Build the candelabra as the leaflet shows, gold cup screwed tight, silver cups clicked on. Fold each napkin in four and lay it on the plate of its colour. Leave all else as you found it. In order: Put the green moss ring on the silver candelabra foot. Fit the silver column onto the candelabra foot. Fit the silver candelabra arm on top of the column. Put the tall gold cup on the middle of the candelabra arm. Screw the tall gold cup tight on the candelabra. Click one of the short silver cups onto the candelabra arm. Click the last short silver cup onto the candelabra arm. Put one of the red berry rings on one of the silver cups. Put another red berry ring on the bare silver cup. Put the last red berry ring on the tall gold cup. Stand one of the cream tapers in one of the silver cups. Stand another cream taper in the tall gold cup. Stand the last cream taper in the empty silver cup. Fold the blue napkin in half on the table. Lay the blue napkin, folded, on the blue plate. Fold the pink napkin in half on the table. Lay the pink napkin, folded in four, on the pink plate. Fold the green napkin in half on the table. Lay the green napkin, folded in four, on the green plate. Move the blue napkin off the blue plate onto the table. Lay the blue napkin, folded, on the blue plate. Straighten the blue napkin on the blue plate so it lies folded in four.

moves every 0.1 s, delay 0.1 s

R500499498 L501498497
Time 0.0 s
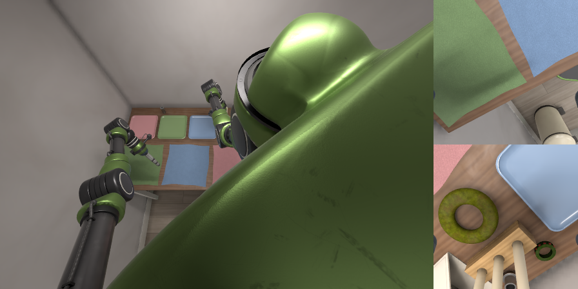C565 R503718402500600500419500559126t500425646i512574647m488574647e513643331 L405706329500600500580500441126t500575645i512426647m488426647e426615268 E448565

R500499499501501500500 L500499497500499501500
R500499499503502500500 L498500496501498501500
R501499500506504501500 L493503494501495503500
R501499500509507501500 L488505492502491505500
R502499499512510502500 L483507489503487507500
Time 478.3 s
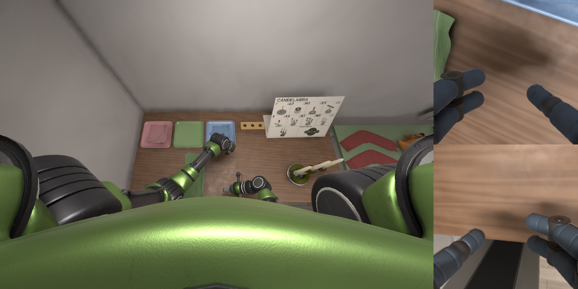C568 R522739275476597500597524509038t500472646i512527646m488527647e565641206 L507738329480598498594520527039t500528645i512473646m488473646e453653260 E500569

R483498512504483498500 L461498487503483495500
R482498512504482499500 L462498487503482495500
R481498513504482499500 L463498487502482495500
R480498513504482498500 L464498487502482495500
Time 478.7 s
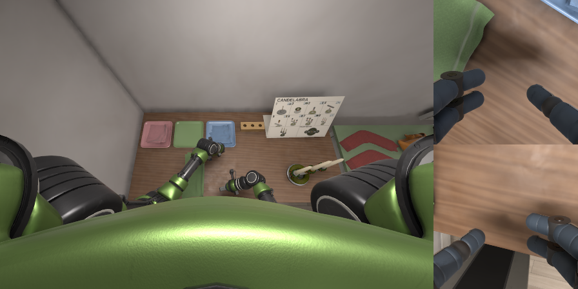C568 R516738278478598500594521528038t500472646i512527646m488527647e571644214 L494737325487599498588513546039t500528645i512473646m488473646e444654247 E500569

R480498513504482498500 L466499487502483495500
R480499513504482498500 L467501487503483495500
R480500513504482499500 L466503486502482496500
R481501513504482498500 L465504484501482496500
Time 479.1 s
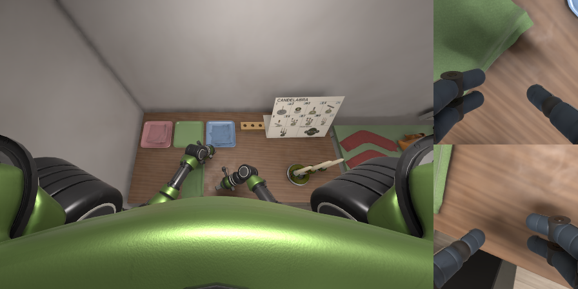C568 R511738282480598500588518545038t500472646i512527646m488527647e572648223 L485737321493600498579507560039t500528645i512473646m488473646e440652236 E500569

R480501513504482498500 L464506482499482497500
R480502513504482498500 L464508481498482497500
R478503514504483498500 L465511480498482497500
R477504514504483498500 L467512480498482496500
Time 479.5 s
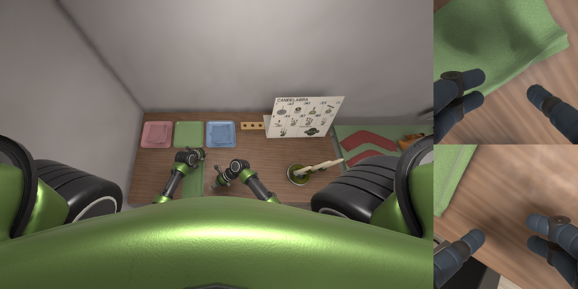C568 R504738287482598501575513565038t500472646i512527646m488527647e570650232 L472738315499600497564503577039t500528645i512473646m488473646e440650226 E500569

R476505514504483498500 L469512479498482496500
R475507514504482497500 L470512480498482497500
R475508514504482497500 L470512480497482497500
R474509515505482497500 L470513481497483497500
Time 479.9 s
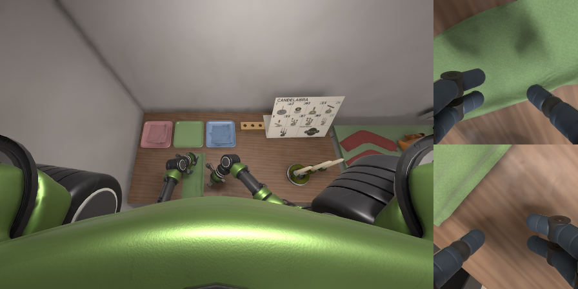C568 R496740292484599502561508579038t500472646i512527646m488527647e565653242 L462742309504600495547503588039t500528645i512473646m488473646e443648219 E500569

R474510515505483497500 L474512483498484497500
R473510515505483497500 L479513486498485497500
R475510514504483497500 L484519489499489498500
R476509512504483497500 L487525492
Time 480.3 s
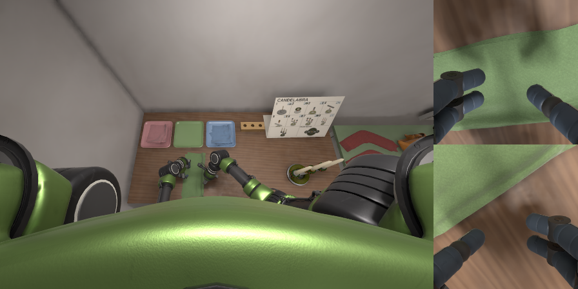C568 R487744297487599505545501590038t500472646i512527646m488527647e557654253 L453747303510599493530504595039t500528645i512473646m488473646e449647216 E500569

R478511511503485497500 L491524495
R479514510503488498500 L495519497
R482519507502492499500 L498511499
R485522504
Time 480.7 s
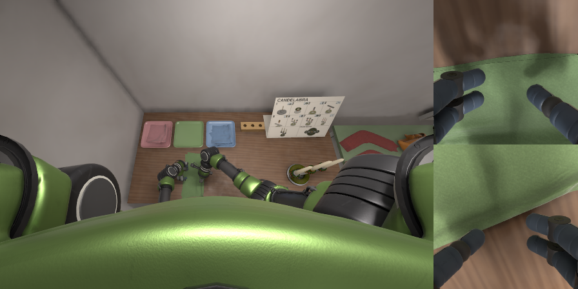C568 R480748300489599507528496596038t500472646i512527646m488527647e547653261 L450754301511599493524504597039t500528645i512473646m488473646e452648218 E500569

R489520501
R493515500
R497509499
R499504499
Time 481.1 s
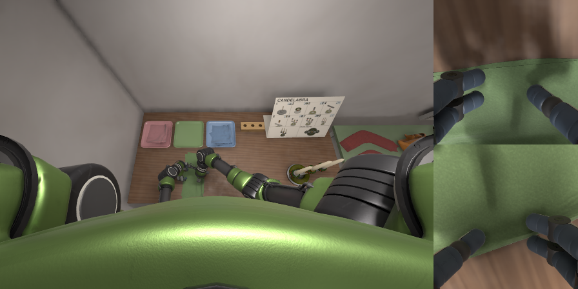C568 R476754302490599508525495597038t500472646i512527646m488527647e540651267 L450755301511599493524504597039t500528645i512473646m488473646e452648219 E500569

hold
hold
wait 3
R502500499 L501500500
hold
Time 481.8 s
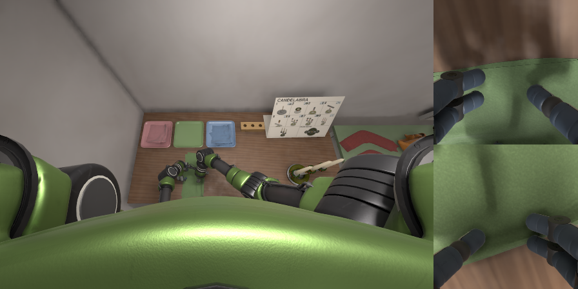C568 R475755301489599508525495597038t500472646i512527646m488527647e539651268 L450755301511599493524504597039t500528645i512473646m488473646e452648219 E500569

hold
L501499499
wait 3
R501500500 L501500499
R501501500 L501501499
R501502500 L502502499
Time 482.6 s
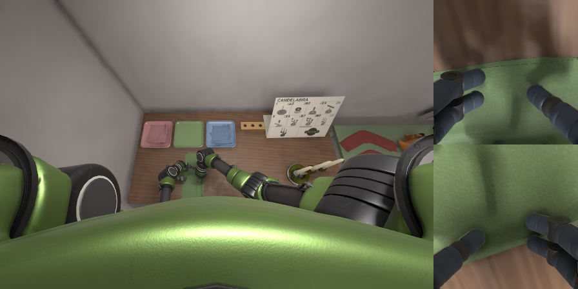C568 R476756301489599508525495597038t500472646i512527646m488527647e540651267 L450755301511599493524504597039t500528645i512473646m488473646e452648219 E500569

R502503499 L502503500
R502504499 L502504500
R502505499 L502505499
R502505500 L502506499
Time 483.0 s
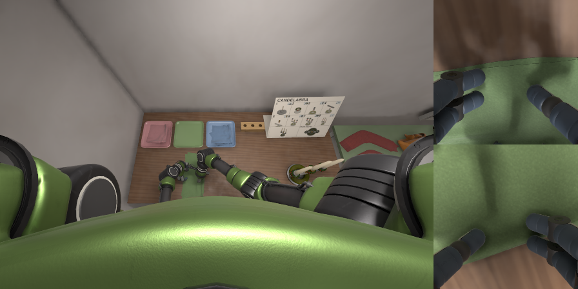C568 R476757301489599507525495597038t500472646i512527646m488527647e539651268 L451756301511599493524504597039t500528645i512473646m488473646e452648220 E500569

R502505499 L502505499
R501504499 L501504500
hold
hold
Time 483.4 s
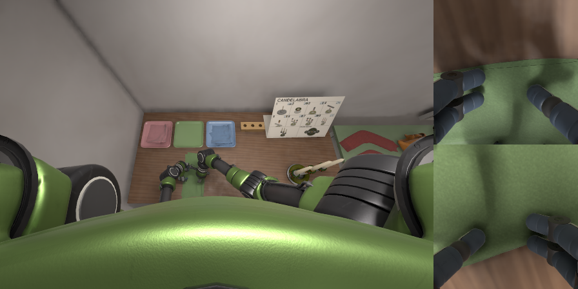C568 R476758301489599508525495597038t500472646i512527646m488527647e538650269 L451758301511599493524504597039t500528645i512473646m488473646e451649220 E500569

hold
R501501500t500499500
hold
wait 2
L501501499499500501500
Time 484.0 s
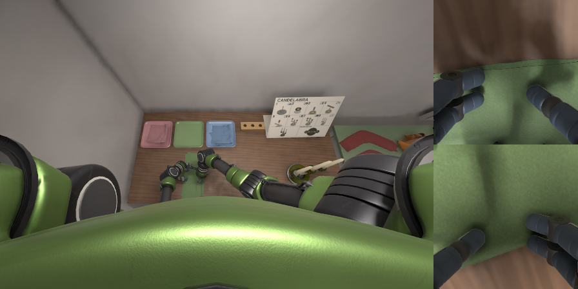C568 R476758302489599507525496597038t500472645i512527646m488527647e538650269 L451758301511599494524504597039t500528645i512473646m488473646e451649221 E500569

L501501499498500501500
Lt500500501
L500501499497500500500t500501501
hold
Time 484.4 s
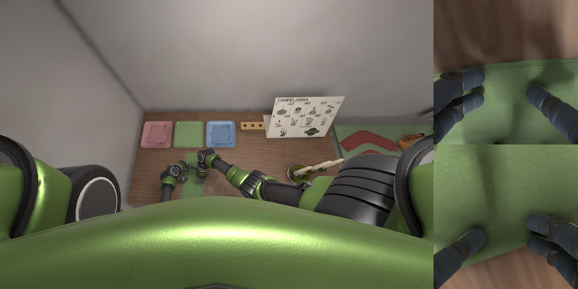C568 R476758302489599507525496597038t500472645i512527646m488527647e538650269 L451758301510599492524505597038t500528645i512473646m488473646e451649221 E500569

hold
hold
hold
L500502498500500501500
L500502498501500500500
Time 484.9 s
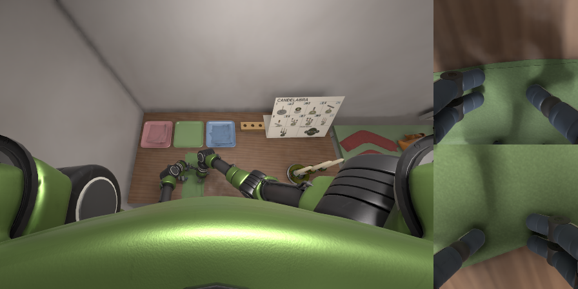C568 R476758302489599507525496597038t500472645i512527646m488527647e538650269 L451758301510599491524506597038t500528645i512473646m488473646e451649222 E500569

Lt500502501
L500502498501500500500
hold
hold
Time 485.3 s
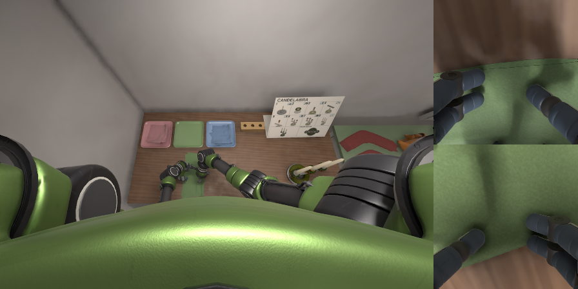C568 R476758302489599507525496597038t500472645i512527646m488527647e538650269 L451758301510599493525504597038t500528646i512473646m488473646e451649221 E500569

hold
Rt500504500i500496500m500495500 Lt500496500i500504500m500504500
Rt500505500 Lt500495500i500505500m500505500
Ri500495500m500495500 Lt500494500
Rt500505500i500495500m500495500 Lt500494500i500505500m500505500
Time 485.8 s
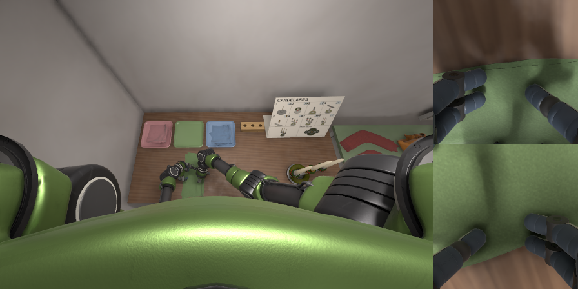C568 R476758302489599507525496597036t500473645i512525646m488525647e538650269 L451758301510599493525504597036t500527646i512474646m488474646e451649221 E500569

Rt500505500 Li500505500m500505500
Rt500505499i500497499m500496499 Lt500493498i500505499m500505499
Rt500518493i500487496m500486495 Lt500481492i500514495m500514495
Rt500527487i500479492m500478491 Lt500474487i500520492m500520492
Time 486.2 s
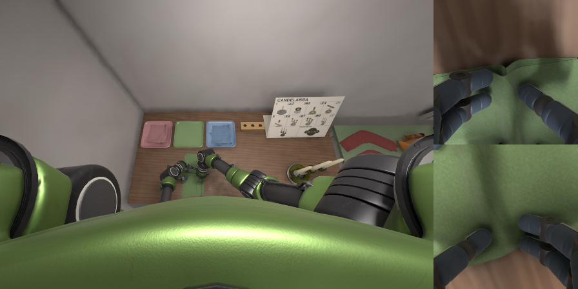C568 R476758302489599507525496597024t500479645i512520646m488520647e538650269 L451758301510599493525504597022t500520645i512480646m488480646e451649221 E500569

Rt500521490i500482494m500482493 Lt500483492i500514495m500514495
Rt500508498i500492498m500491498 Lt500497500i500505500m500504500
Rt500500502i500499501m500498501 Lt500502503i500501501m500499502
Rt500495504i500503502m500502502 Lt500504504i500499502m500498502
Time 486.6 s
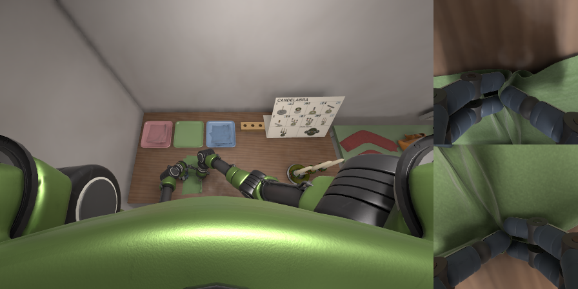C568 R476759302489599508525495597000t500495638i512507642m488507642e538650269 L451759301510599493525505597000t500504639i512491643m488492642e451649221 E500569

Rt500492505i500505503m500504503 Lt500504503
Lt500504502i500498501m500498501
R500500499t500496502 Lt500503502m500498501
Rt500500501i500500501m500500501 Li500498501m500497501
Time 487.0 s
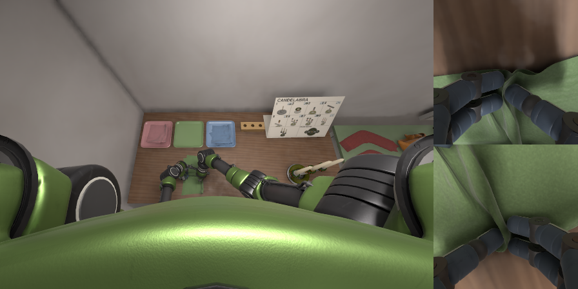C568 R476759302489599508525495597004t500489644i512511645m488509645e538650269 L451759301510599493525505597002t500509643i512490645m488490644e451649221 E500569

Lt500502501i500498501m500498501
Rt500502499i500498499m500498499 Lt500497499i500501500m500502500
Rt500508497i500493498m500494498 Lt500487493i500510496m500510496
Rt500513494i500489496m500489496 Lt500477487i500518492m500519492
Lt500476485i500521490m500521490
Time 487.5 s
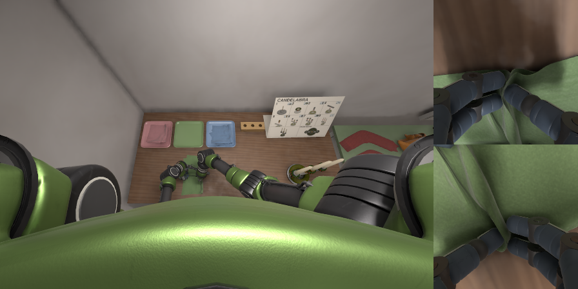C568 R476759301489599508525495597000t500492643i512508645m488507645e538650269 L451759301510599493525505597000t500506642i512491644m488492644e451649221 E500569

Rt500509496i500493497m500492497 Lm500518491
Ri500493497
Lm500518491
hold
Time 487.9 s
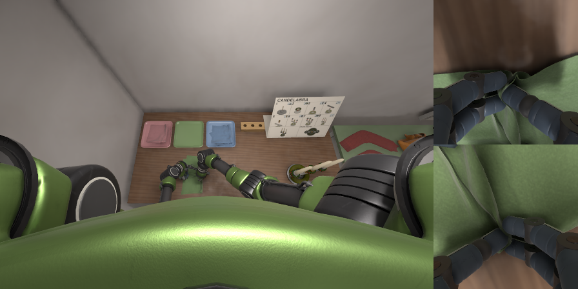C568 R476759302489599508525495597000t500494643i512506644m488505645e538650269 L451759301510599493525505597000t500505642i512492644m488494644e451649221 E500569

hold
Lt500477486
hold
hold
Li500520490
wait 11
R501498500 L501499500
R501497500 L501497500
R501493499 L501494499
R501490499 L500490499
R501487499 L500486499
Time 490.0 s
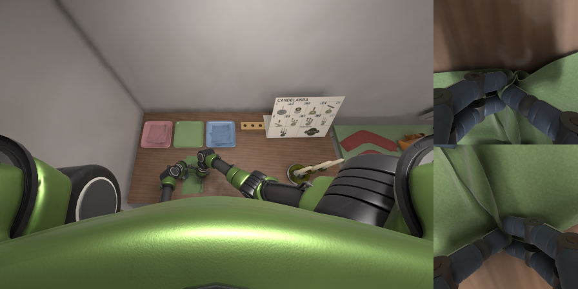C568 R476757302489599508525495597000t500494643i512506644m488505645e539650268 L451758301510599492525505597000t500505641i512492644m488494644e451649220 E500569

R501485499 L500484500
R500483499 L501483499
R500483499 L501483499
R501484499 L500484499
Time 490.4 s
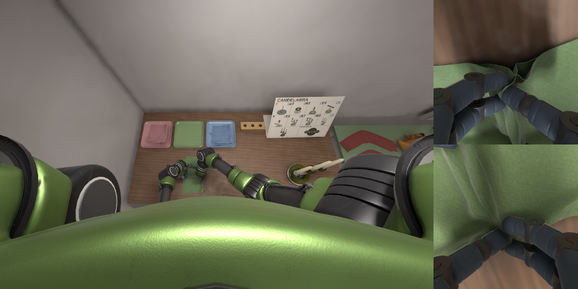C568 R476753302489599508525495597000t500494643i512506644m488505645e541651266 L451753301510599493525505597000t500505641i512492644m488494644e451648218 E500569

R501486499 L500486499
R501489499 L500489499
R500492499 L500492500
hold
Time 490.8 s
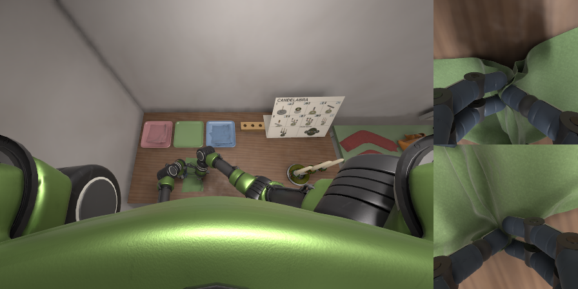C568 R476748302489599508525495597000t500494643i512506645m488505645e544652264 L451748301510599493525505597000t500505641i512492644m488494644e451647215 E500569

hold
hold
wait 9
R501496500 L501496499501500500500
R501492500499500500500 L501492500502500499500
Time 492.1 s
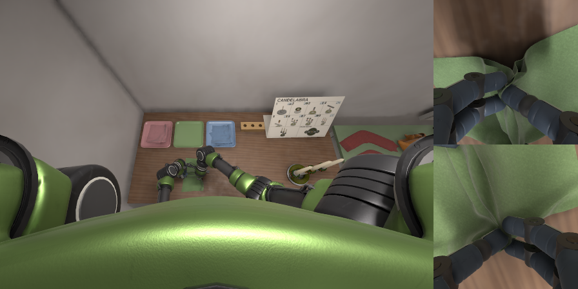C568 R476747301489599508525495597000t500494643i512506645m488505645e544652264 L451748301510599493525505597000t500505641i512492644m488494644e452647215 E500569

R501484501498500500500 L501483500503500499500
R501476502498500501500 L500476501503500499500
R501468503498499501500 L500468502504500500500
R501463504 L500463504504500500500
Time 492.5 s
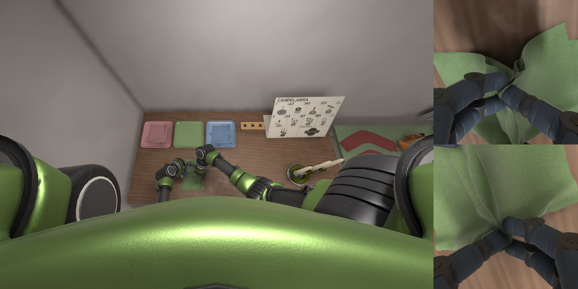C568 R476743302489599506525497597000t500494643i512506645m488505645e545652263 L451743301511599495525502597000t500505641i512492644m488494644e453646212 E500569

R500461506 L500460506504500500500
R499461509 L499460509505500500500
R498464515502500501500 L498463515506500500500
R498468521504500501500 L498467521506500500500
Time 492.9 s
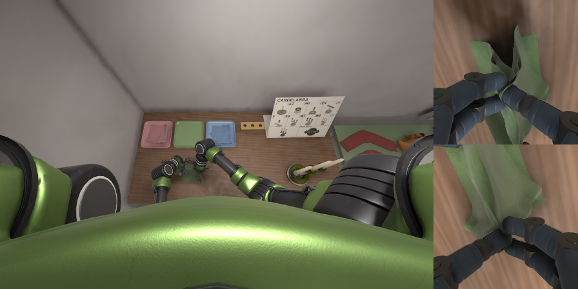C568 R476731304488599505524498597000t500494643i512506645m488505645e547653262 L451731304511599500525497597000t500505641i512492644m488494644e454643208 E500569

R497472527506500501500 L497471527507500500500
R497475531507500501500 L497474531507500501500
R496479534507500501500 L496478533508500501500
R496482536508500500500 L496481535508500501500
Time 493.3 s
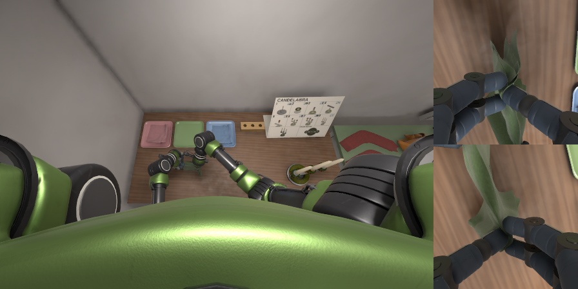C568 R475722311487599509524494597000t500494643i512506645m488505645e546652263 L450722310511599506525491597000t500505641i512492644m488494644e454644209 E500569

R494487537508500501500 L494485537508499501500
R493491538508500501500 L493489538507499501500
R493495538507500501500 L492494539507500501500
R492497539507500501500 L492497539506500501500
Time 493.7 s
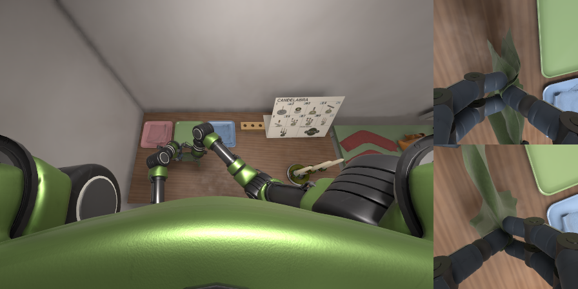C568 R473717324486597518524485596000t500494643i512506644m488505645e543651268 L448716324509598516524482595000t500505641i512493644m488494644e453647215 E500569

R492499539507500501500 L492498539507500502500
R492500539506500501500 L492499539507500501500
R492500539506500501500 L492499539507500501500
R492500539506500501500 L491499539506500501500
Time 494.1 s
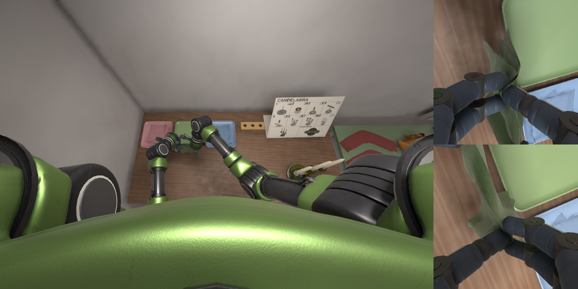C568 R470716337485596525524479595000t500494643i512506644m488505645e538649275 L445715337508597523525476594000t500505641i512493644m488494644e451650224 E500569

R492500539507500501500 L492499539506500502500
R492500539507500501500t500511495i500492496m500491496 L492499539506500502500
R492500539507500502500t500514493i500489495m500489495 L492499539507500502500
R492500539506500502500t500516491i500487494m500486494 L492499539507500501500
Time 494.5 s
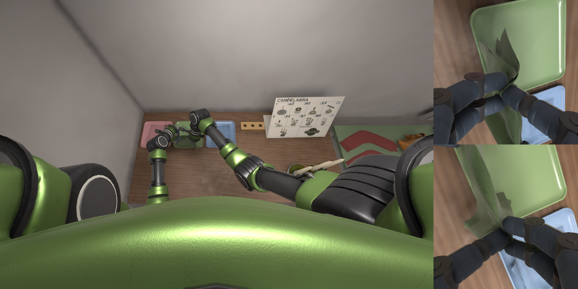C568 R466717351484593532525473593000t500494643i512505644m488505645e533645282 L441715350506595529525470592000t500505641i512493644m488494644e450652234 E500569

R492500539506500502500t500519489i500485492m500484492 L491499539507500501500
R492500538506500501500t500522487i500483491m500482491 L491499538506500501500
R493500535506500501500t500524484i500481489m500480489 L492499536506500501500
R494500531506500501500t500524484 L493499532505500501500
